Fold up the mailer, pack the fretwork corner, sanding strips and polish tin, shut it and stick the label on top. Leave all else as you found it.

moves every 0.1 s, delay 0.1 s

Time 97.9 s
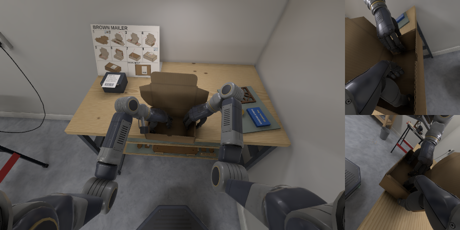C552 R527648349500600500400500498027t515542624i521585625m504582625r487579622l472572609e545622283 L484651347500600501410500457061t516490624i521415625m504413625r488412622l473410609e443628270 E500552

Rt503523488i500484499m500492499r501496499
Rt504529484i500482498m500490498r501495499l500501500
Rt504527485r500498500l500499500
Ri499484497m500492498r500496500
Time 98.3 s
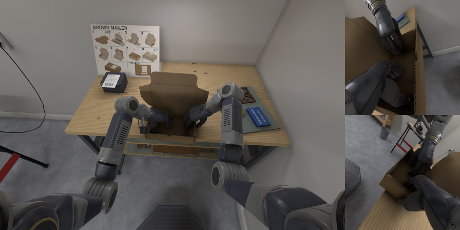C552 R527648349500600500400500498019t515546622i521580625m504579625r488576621l472579610e545622283 L484651347500600501410500457061t516490624i521415625m504414625r488412622l473410609e443628270 E500552

hold
hold
Rr500499500l500499500
hold
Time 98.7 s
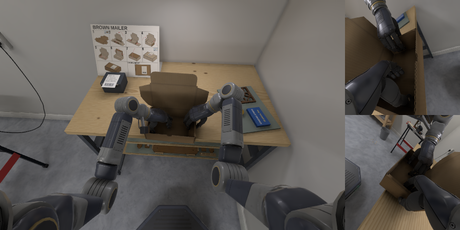C552 R527648348500600500400500498018t515546622i521579625m504578625r488575622l472578609e545622283 L484651347500600501410500457061t516490624i521415625m504414625r488412622l473410609e443628269 E500552

hold
L497490496499499500500t499503500m500499500
L496465495499498499500t499505501i500496501m500497501r500498500l500499500
Rt503526486i500484498r500497499l500499500 L498444497501498498500t500506500i500496500m500496500r500496500l500497499
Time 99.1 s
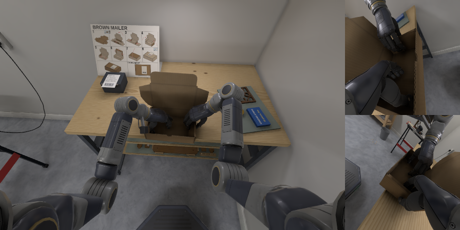C552 R527648348500600500400500498018t515546622i521579625m504578625r488576622l472578609e545622283 L484650346499600500410499457064t515492624i521413625m504413625r488412622l473410609e443628269 E500552

R500499499 L502443495502497498500t500505500i500496500m500496500r500496500l500497499
R501499501500500501500 L512465488504489495500
R502500505500500503500t503524487m501492499r500496500 L522489480505480493500
R502500506500501503500 L527501476506476492500
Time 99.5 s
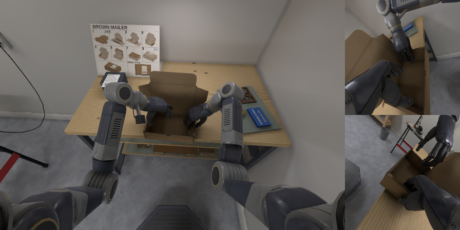C552 R527648348499600500400499497016t515548622i521579625m504578624r487576621l472577609e545622282 L486629343504600504414505449074t515498625i521409625m504409625r488408622l473407608e444626272 E500552

R501500507500501503500 L530503477507476491500
R501500507501500503500i500484497m500492498r500495499l500499500 L536506480506478493500
R501500507500500503500 L543509482506481495500
R501500507500501503500 L546511484505483496500
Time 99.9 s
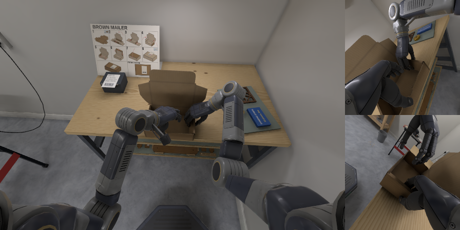C552 R527648352494600500400494498013t515549621i521577625m505577625r487575621l472577609e546620285 L500631335512598516439520423075t515498625i521408625m504409625r488408622l473407608e448632254 E500552

R501500507500501503500t504522489i499484497m500492498r500495499l500499500 L543511487504486496500
R501500504500500502500 L527507492503492498500
hold
Rt503517492i499485497m500493499r501495499l500499500 L500500499
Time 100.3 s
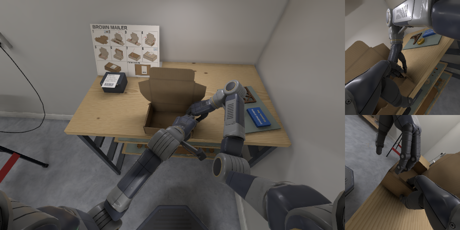C552 R527648355490599499401490498004t516555620i521574625m504573624r487572621l472575609e546619288 L517635330512596524456527414075t515498625i521408625m504409625r488408622l473407608e449633251 E500552

Rm500493498
Rl500499500
Rt502518491i500484496m500493498l500499500
R500500498 L499500499
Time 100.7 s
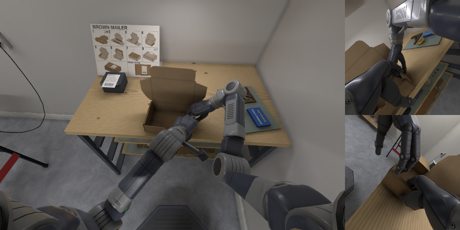C552 R527648355490599499401490498004t516555621i521574625m504572624r488570621l472575609e546619288 L517635330512596524456527414075t515498625i521408625m504409625r488408622l473407608e449633251 E500552

R501500497
Ri500483496m500492498l500498500 L499500499
hold
hold
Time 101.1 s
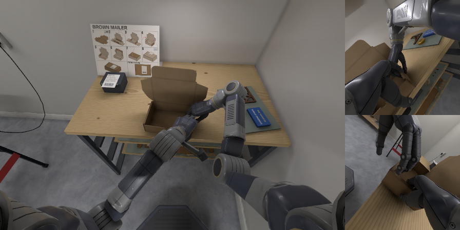C552 R528648354490600499401490498003t516555621i521574625m504572624r488570621l472573609e546619287 L517635330512596524456527414075t515498625i521408625m504409625r488408622l473407608e449633251 E500552

R499499499t501515492i499485496m500493497r500497500l500499500 L492504501500503500500
Rt500508496i499489497m500495498r500498500 L486506503500507500500
Rt500505498i500491498m500497499 L489504502
Rt500503499i500493499m501498499
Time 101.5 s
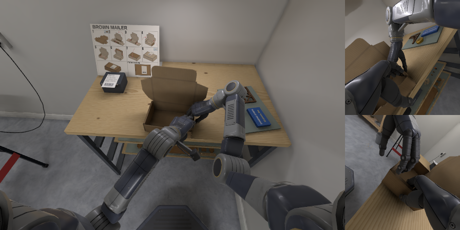C552 R527648354490600499401490498004t516554622i521574625m504572624r488569621l472572609e546619287 L513637331514596523451527417075t515498625i521408625m504409625r488408622l473407608e448633248 E500552

Rt500502499i500495499m501499499l500501500
Rt499502499i500496499r499500500
Rt499502499i500497499m500501500
Rt499501500i500498500
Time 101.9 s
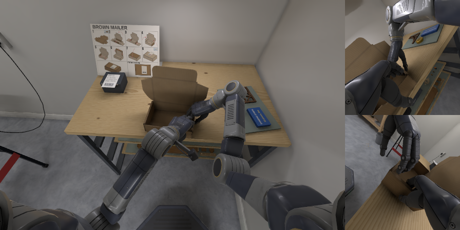C552 R527648354490600499401490498006t516551623i521573625m505572624r487569621l473572609e546619287 L513637331514596523451527417075t515498625i521408625m504409625r488408622l473407608e448633247 E500552

Rr500501500
Ri500498500m500501501
Rt500504499i500497500m500499501
hold
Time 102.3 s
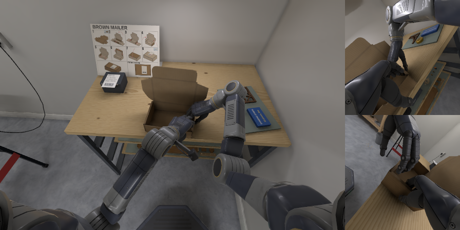C552 R527648354490600499401490498008t515551623i521574625m505573625r487570621l473573609e546619287 L513637331514596523451527417075t515498625i521408625m504409625r488408622l473407608e448633247 E500552

Rt500502499 L500501500
Rt500499500i500499500 L502503500
Rt499500500i500498500 L502507499
Rt500501500 L500512499
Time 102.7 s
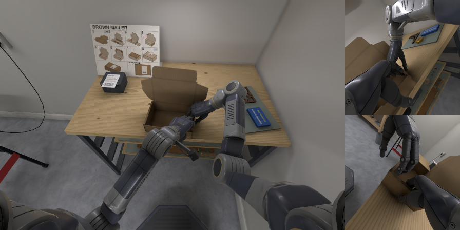C552 R527648354490599499401490498008t515550623i521574626m505572625r487570621l473573609e546619287 L514638331514596524451527417075t515498625i521408625m504409625r488408622l473407608e448633247 E500552

L499516499
L498521499
L498522500
L498520501i500504501
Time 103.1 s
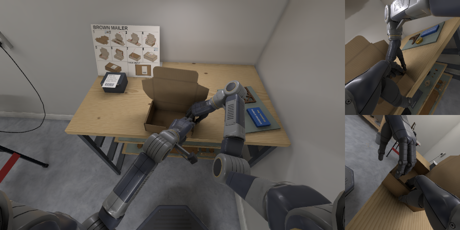C552 R528648355490600499400490498008t515549624i521573626m505572625r487570621l473573609e546619289 L514641332517595527451532419077t515498625i522403624m504409625r488408622l473407608e447633245 E500552

Li499507502
Li499509502
L498511501i498511502
L499500501i499512502
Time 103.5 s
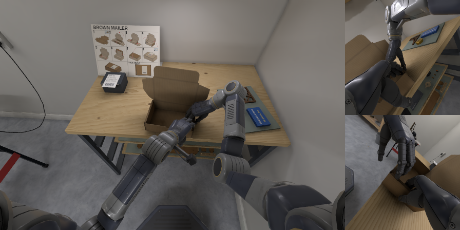C552 R527648355490600499401490498008t515549624i521573626m505572625r487570621l473573609e546619289 L514641332518594528451533419079t515498624i522402624m504409625r488408622l473407608e447633243 E500552

L500488500i499513502
L500479499i499512501
L500478497i500505500
Li501496500
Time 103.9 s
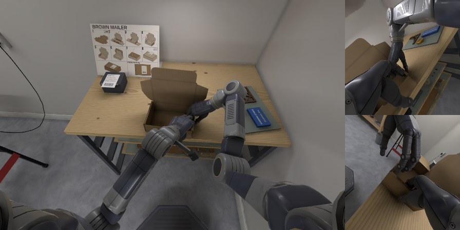C552 R527648354490599499401490498007t516550624i521573626m505572625r487570621l473573609e546619287 L513635331514596524451528417072t515498624i520415626m504409625r488408622l473407608e448633247 E500552

L500496497i501493500
L500499499
hold
B503499500
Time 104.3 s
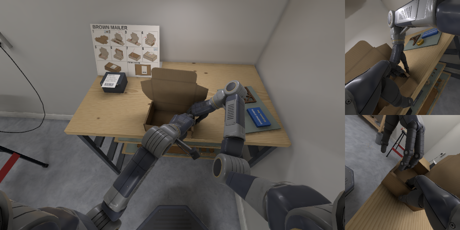C552 R527648354490600499401490498008t516550624i521573626m505572625r487570621l473573609e546619287 L514633331514596523451527417075t515498624i521409626m504409625r488408622l473407608e448633250 E500552

B513497500
B526494500
B537492500
B544490500
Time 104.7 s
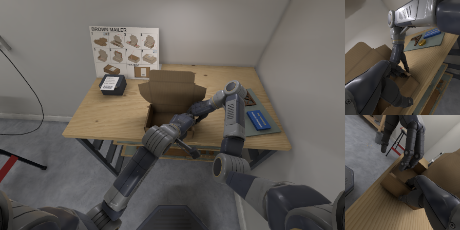C552 R528648355490600500400490498008t515550624i521573626m505572625r487571621l473573609e546619288 L514633332514596524451528417075t515498624i521408626m504409625r488408622l473407608e448633250 E500552

Rr501500500 B546489499
Ri500499500 B543490499
B536492500
B526494500
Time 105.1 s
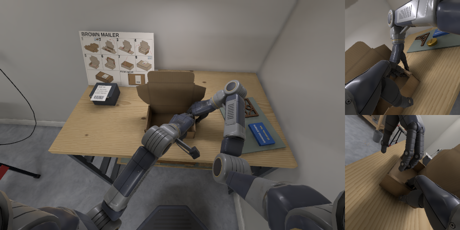C552 R527649354490599499401490498008t515550624i521572626m505572625r488572621l473573609e545619284 L513633331514596523451527417075t515498624i521408626m504409625r488408622l473407608e448633247 E500552

Ri500499499 B513497500
hold
hold
hold
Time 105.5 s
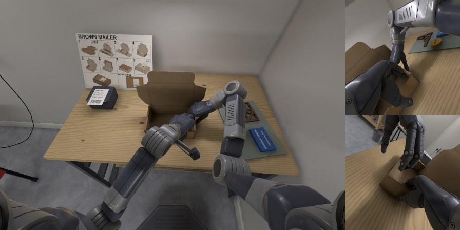C552 R527648353490599499401490498008t515550624i521572625m505572625r488572621l473573609e546619286 L514633330514596523451527417075t515498624i521408626m504409625r488408622l473407608e448633249 E500552

hold
hold
hold
hold
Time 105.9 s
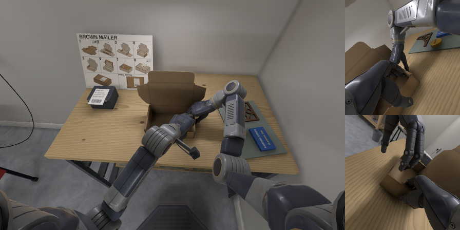C552 R527649354490600499401490498008t515550624i521572625m505572625r488572621l473573609e546619287 L514633331514596523451527417075t515498624i521408626m504409625r488408622l473407608e448633249 E500552

hold
hold
R500498499 Lt500499500m500502500r500501500l500502501
R500496500t500501500 Lt500496500i500503499m500504500r500504500l500504501
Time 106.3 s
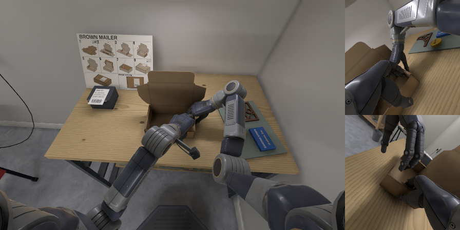C552 R527648354490600499401490498008t515550624i521572625m505572625r488572621l473573609e546619287 L514633331514596523451527417075t515498624i521408626m504409625r488408622l473407608e448633250 E500552

R500490500t500499500i500501500m500501500r500501500 Lt500496500l500503501
R500484499t500498500i500502500m500502500r500502500l500502500 Li500503500r500503500
R499474498t500497500i500503500m500503500r500503500l500504500 Lt500493500i500503500m500503500
R499465499t500496500i500504500m500504500r500504500l500505500 Lt500499500i500501500m499500500
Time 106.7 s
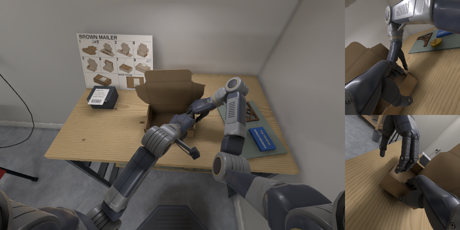C552 R527643354490599499401490498011t515548624i521574625m504573625r488573621l473574609e546618288 L514633331514596523451527417068t515494624i521412625m504412625r488412622l473410609e448633250 E500552

R500462499t500484500i500510500m500509500r500509500l500507500
R501464499499502501500t500469500i500517500m500516500r500515501l500516499e509492511 L497499501500501500500m500499500
R508478497495512504500t500472500r500514500l500513499e513501501 L485498509497507503500
R517494494491523507500t500481500i500506500m500505500r500506500l500505499 L473497516495514506500
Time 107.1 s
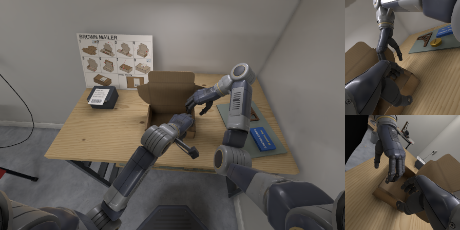C552 R528628354489599499401489502047t515526625i521588625m504587625r488586622l472589609e547615293 L513633332514597522449526418066t515493624i521413625m504413625r488412622l473410609e448633250 E500552

R519501493490528508500i500498500m500498500r500499500l500497501 L467496520494517507500
R518501493490529508500i500495500m500495500r500495500l500496500 L466496520493517506500
R517500492489528509500i500494500m500494500r500494500l500495500 L466495520493517506500
R517500492489528509500i500494500m500494500r500494500l499498500 L466495520494517507500
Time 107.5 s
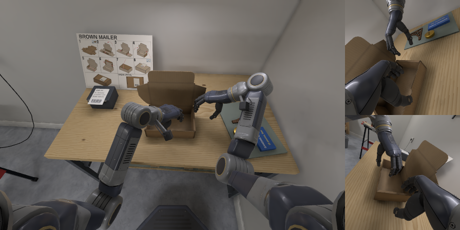C552 R535627351475596491412481544058t515514624i521588625m504586625r488586622l473587609e549619287 L498632340508599510428513432066t515494624i521413625m504413625r488412622l473410609e448631261 E500552

R516500493490529508500i500494500l500497500 L466496520494517507500
R514499493490529508500 L469499518494516506500
R513498493489528508500 L481514510496510504500
R512498494489528509500 L493532502
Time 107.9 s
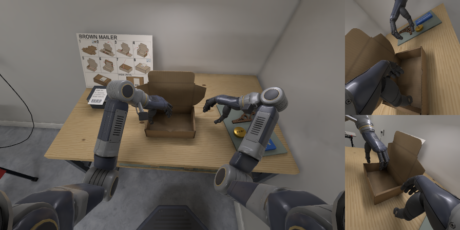C552 R542627349458590490443482580053t515514624i521581625m504581625r488582622l473583609e548624279 L484631347500600500413500450066t515494624i521413625m504413625r488412622l473410609e444624276 E500552

R512498496490528509500 L499541498
R510499501491527509500 L500539499501500500500
R504501517493524509500 L500529499
R498504533495520510500 L500520499
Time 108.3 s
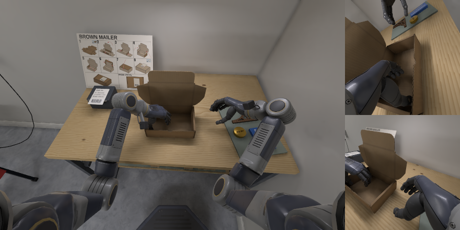C552 R546626350444583498483490598053t515514624i521581625m504581625r488582622l473583609e546628272 L483648348500600499412499452066t515494624i521413625m504413625r488412622l473410609e443627271 E500552

R495506542498516510500e490493512 L500516500
R493505541499513508500 L500514500
R494503526500508505500 L499515498
R498502510
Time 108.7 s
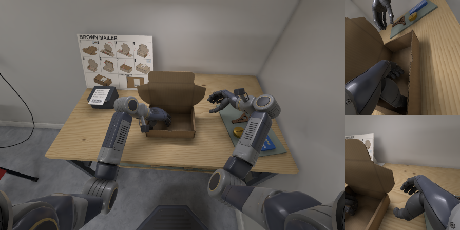C552 R543628367434574509506494600053t515514624i521581625m504581625r488582622l473583609e542626276 L483652349500600501413500451067t515495624i521414625m504414625r488412622l473410609e443628270 E500552

Lt499498500m499498501
hold
Li499498501
Lt499497501m499497502
R498500502 Li499497501
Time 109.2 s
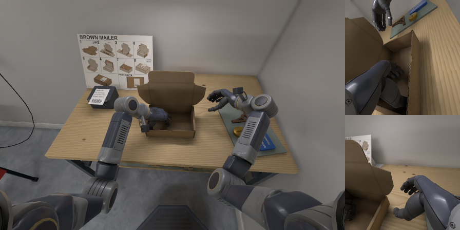C552 R543628369433574510507493600053t515514624i521581625m504581625r488582622l473583609e542625277 L483651349500600501412501452067t515495624i521414625m504414625r488412622l473410609e444628270 E500552

Lt499496501
R499500502 Lm500496501
hold
Lt500498500i500496499m500498500
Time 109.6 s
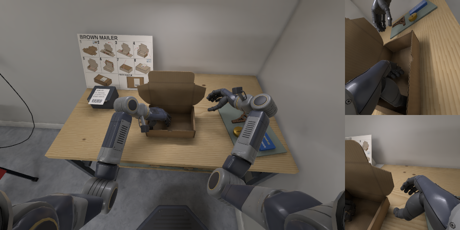C552 R543628369433574510507493600053t515514624i521581625m504581625r488582622l473583609e542625277 L483651349500600501412501452066t515494625i521414626m504414625r488412622l473410609e444628270 E500552

Lt500495500i500500499m500501500
R495501503 Lt500490500i500503500m500502500
R485503506 Lt500489500i500504500
R478504505 Lt500491500i500502500m500501500
R476504501 Lt500493500i500501500
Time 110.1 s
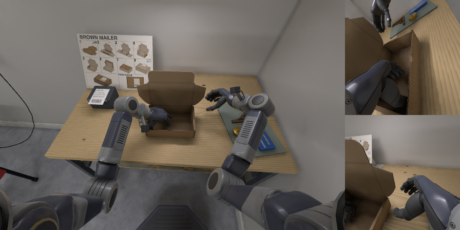C552 R540629370433574510507493600053t515514624i521581625m504581625r488582622l473583609e541625277 L483651349500600501412501452066t515495624i521414625m504414625r488412622l473410609e443628270 E500552

R481503493 Lt500494500m500500501
R490502483 Lt500495501
R495500478500500499500 Li499500501
R495499476501500498500 Lt499496500
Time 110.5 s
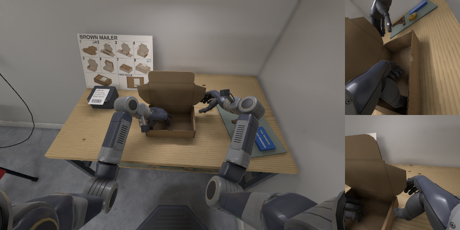C552 R533630367433574510507493599053t515514624i521581625m504581625r488582622l473583609e540628271 L483651349500600501412501452067t516495624i522414625m505414625r488412622l473410609e444628270 E500552

R490497478502501496500i500497500 Lm499499500
R483495481504504495500 Lt499497500
R477495485507505494500i501492501
R473495491509506494500i501491501
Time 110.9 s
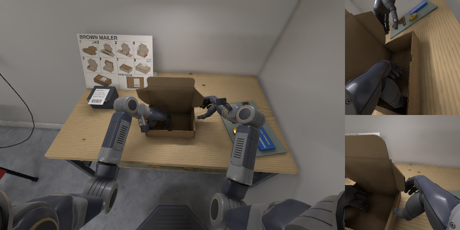C552 R529629357438577515511489599055t515514624i520586625m504581625r488582622l473583609e543631258 L483651349501600501412501452067t516496624i521415626m504414625r488412622l473410609e443628269 E500552

R471495499509508493500i502491500 Li500499500
R471497507508511491500i502492500
R473499514507512490500i502495499
R475500518507513490500i501498500 Li500499500
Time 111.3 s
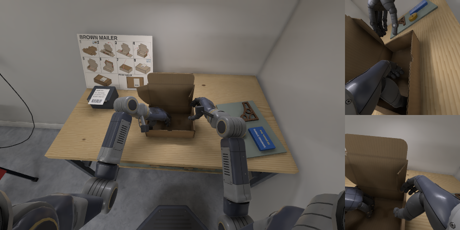C552 R519628357450580533522475594051t515514624i521577626m504581625r488582622l473583609e547633249 L483651349500600501413501451067t515496624i521414625m504413625r488412622l473410609e443628270 E500552

R479502521506513491500i501501500
R482503524506512491500i501504500
R487503520504509493500i500505500
R493501510502504497500i500505500
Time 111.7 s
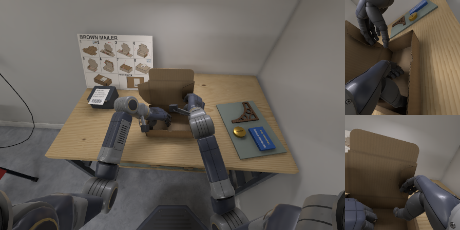C552 R511628365470582548535462586050t515514624i522575625m504581625r488582622l473583609e542632252 L483651349500600501413501451067t515495624i521414625m504413625r488412622l473410609e444628270 E500552

R502499499499497500500i500504500
R511496488495488502500i500505500 L499515498
R518494480493483502500
R519493477492483500500
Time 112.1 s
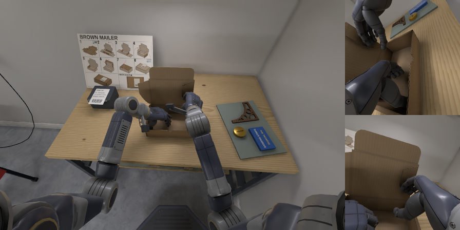C552 R512627365469583546531463588051t515514624i522579625m504581625r488582622l473583609e542632253 L484651349500600501413500451067t515495624i521414625m504413625r488412622l473410609e444628270 E500552

R518494475491487497500i500503501
R516496474490491494500
R514498475490493491500
R512500477491492488500i500498500
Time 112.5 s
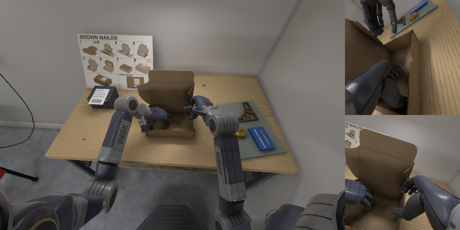C552 R519625353465589528512474596054t515514624i521583626m504581625r488582622l473583609e545633252 L483651349500600501413501451067t515496624i521414625m504413625r488412622l473410609e443628270 E500552

R511502478491491486500
R511502479490491486500
R508502484492493489500
R504501493
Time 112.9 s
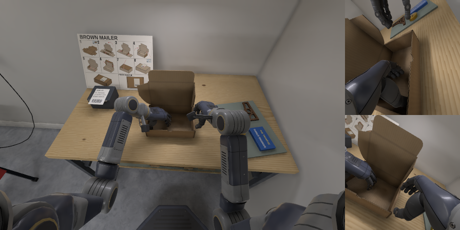C552 R525626342481597513496486599053t515514624i521581626m504581625r488582622l473583609e544632254 L483651349500600501413500451067t515496624i521414625m504413625r488412622l473410609e444628270 E500552

R501500499499499498500
hold
hold
hold
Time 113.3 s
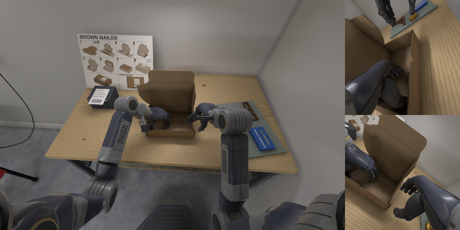C552 R527626340486599509492489599053t515514624i521581626m504581625r488582622l473583609e543632255 L483651349500600501413500451067t515496624i521414625m504413625r488412622l473410609e444628270 E500552

hold
R500502502
hold
R500501501
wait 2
Rt500493500i500506500m500506500r500506500l500507500 L498493498m500499501
